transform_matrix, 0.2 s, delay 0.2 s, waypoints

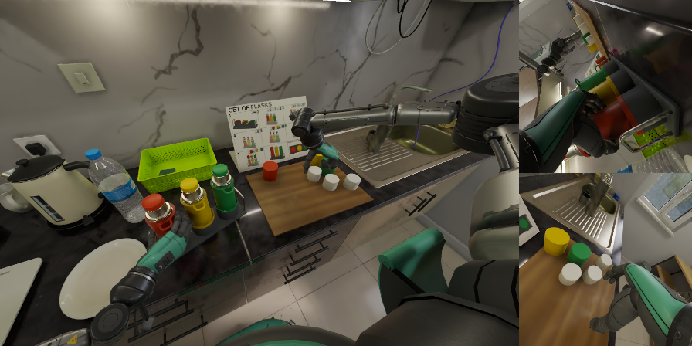R 454 -421 143, 0 0 -100, -16 -99 0, 79, tips 15 0 124, 24 94 126, 6 94 125, -10 40 66, -21 39 60. L 433 99 106, 98 12 -17, -13 99 1, 61, tips 15 -9 124, 21 -84 125, 4 -85 125, -13 -85 121, -27 -84 109. Base. Head -23 40. Camera 94 -33 550, 68 -30 -67, -39 -92 1
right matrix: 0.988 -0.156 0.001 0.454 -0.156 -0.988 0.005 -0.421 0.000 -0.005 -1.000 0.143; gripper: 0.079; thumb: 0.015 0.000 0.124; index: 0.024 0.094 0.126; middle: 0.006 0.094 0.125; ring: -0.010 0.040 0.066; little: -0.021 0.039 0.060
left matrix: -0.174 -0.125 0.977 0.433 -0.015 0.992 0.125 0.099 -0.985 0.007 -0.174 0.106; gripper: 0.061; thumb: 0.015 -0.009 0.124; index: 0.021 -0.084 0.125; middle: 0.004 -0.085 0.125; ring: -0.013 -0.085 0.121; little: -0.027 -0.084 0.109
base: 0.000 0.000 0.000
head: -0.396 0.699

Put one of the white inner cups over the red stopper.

right matrix: 0.967 -0.254 0.007 0.460 -0.254 -0.967 -0.007 -0.510 0.009 0.005 -1.000 0.103; index: 0.024 0.094 0.125; middle: 0.006 0.095 0.125; little: -0.021 0.039 0.059
left matrix: -0.177 -0.133 0.975 0.432 -0.028 0.991 0.131 0.099 -0.984 -0.004 -0.179 0.106; gripper: 0.046; thumb: 0.016 -0.036 0.121; index: 0.021 -0.070 0.124; middle: 0.004 -0.077 0.124; ring: -0.011 -0.080 0.121; little: -0.027 -0.083 0.109
head: -0.400 0.696
